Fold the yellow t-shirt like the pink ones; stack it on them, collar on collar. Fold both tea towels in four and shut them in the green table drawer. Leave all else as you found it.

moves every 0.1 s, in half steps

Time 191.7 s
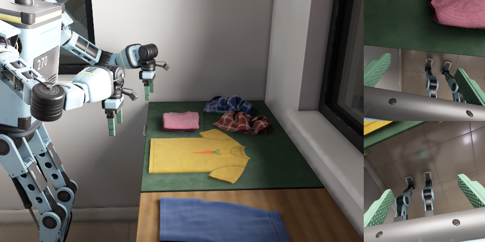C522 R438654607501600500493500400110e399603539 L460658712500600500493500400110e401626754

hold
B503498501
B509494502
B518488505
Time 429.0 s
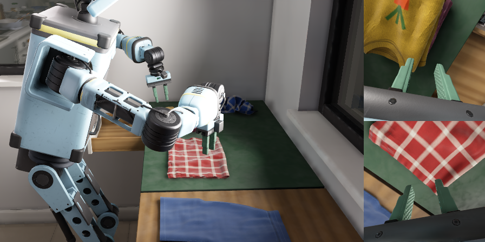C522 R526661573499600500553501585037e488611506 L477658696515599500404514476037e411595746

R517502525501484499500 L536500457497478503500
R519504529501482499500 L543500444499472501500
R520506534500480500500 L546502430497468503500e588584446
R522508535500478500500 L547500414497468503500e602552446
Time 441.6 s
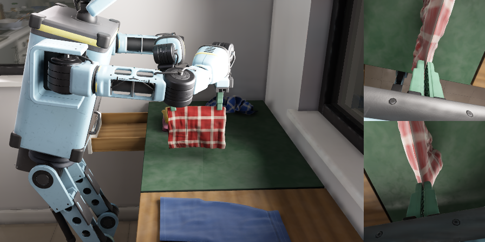C522 R536634608499600499495501600002e499592541 L493635605514599501505500400004e490589682

R501500501
hold
R500500500501500499500
hold
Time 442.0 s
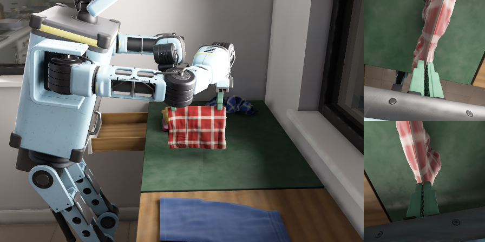C522 R537634608500600500495500600002e499592541 L493635605514599501505500400004e490589682

hold
hold
hold
hold
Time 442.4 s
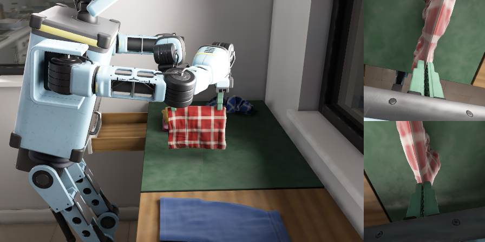C522 R537634608500600500495500600002e499592541 L493635605514599501505500400004e490589682

hold
hold
hold
hold
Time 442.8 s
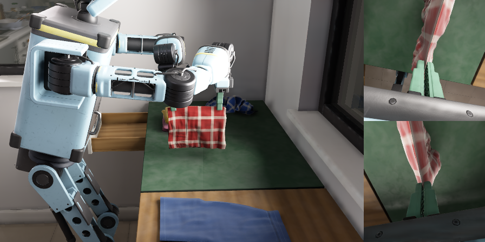C522 R537634608500600500495500600002e499592541 L493635605514599501505500400004e490589682

hold
hold
hold
hold
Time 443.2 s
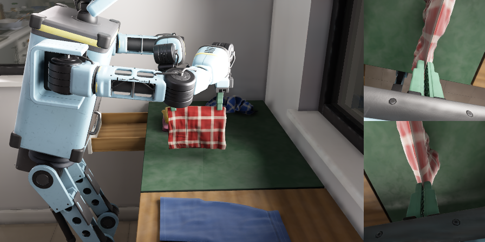C522 R537634608500600500495500600002e499592541 L493635605514599501505500400004e490589682

hold
hold
hold
hold
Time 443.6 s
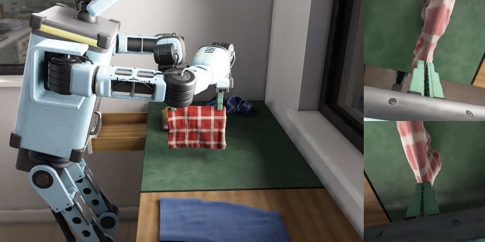C522 R537634608500600500495500600002e499592541 L493635605514599501505500400004e490589682

R494494492503514500500 L500494508501514499500
R488488480506526500500 L503490517504526499500
R485486475507532501500 L506486520507532498500
R484488476507532501500 L506486520508532500500
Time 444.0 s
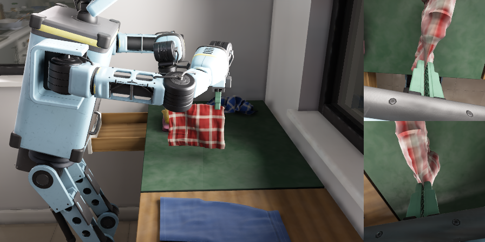C522 R534631604500600504513496599002e499593535 L494633609515599502487504401004e490587684

R484490476507532501500 L506486520507532498500
R486488478508532500500 L505488521508532497500
R486488478507530498500 L505488521508530497500
R486488478506530500500 L505486521508530500500
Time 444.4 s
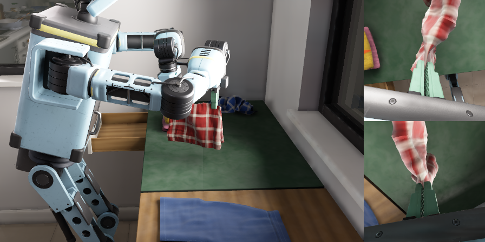C522 R531629599503599510536490593002e498596527 L495630613517598504464510407004e489585687

R484488476507532501500 L506486520508532500500
R487486476507532501500 L506488520507532498500
R487488476507532501500 L505488518507532498500
R486488478508532500500 L503486520507532498500e493480518
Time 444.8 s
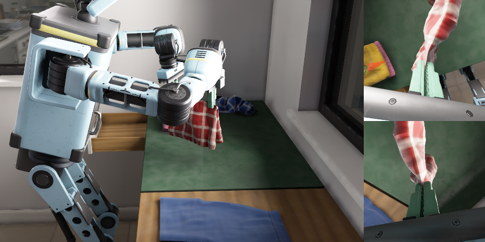C522 R528626594505599515557485581002e496597519 L496627617519598505443515419004e488582691

R486488478507530498500 L506486520507530498500
R487486476506530500500 L506486520507530498500
R487488476507532501500 L505488521508532500500
R487488479507530501500 L505488518508530500500
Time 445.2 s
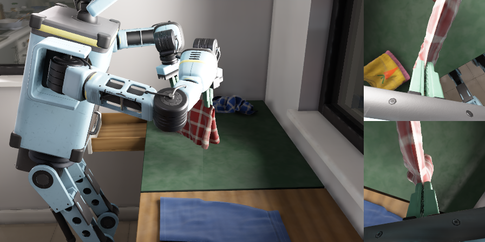C522 R525623589509598519574480564002e494599512 L497624622521598506426520436004e486579695

R493492485504518499500 L503492511506518500500
hold
hold
L497502503
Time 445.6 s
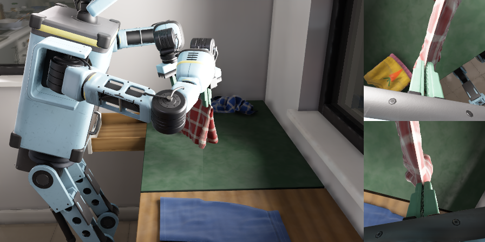C522 R524623588510597520577479560002e493600510 L498624622522597505423521440004e486578696

hold
hold
hold
hold
